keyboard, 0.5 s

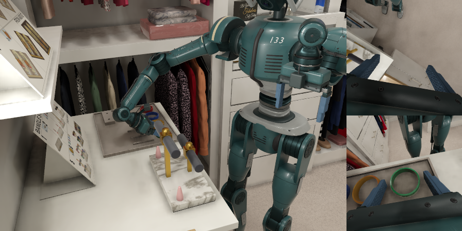R -79 683 1181, 77 57 27, 33 0 -94, 87. L 330 372 735, 0 100 0, 64 0 -76, 110. Base. Camera 710, -2 46 89, 100 4 0

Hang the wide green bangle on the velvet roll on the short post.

R> f3 i1 x40
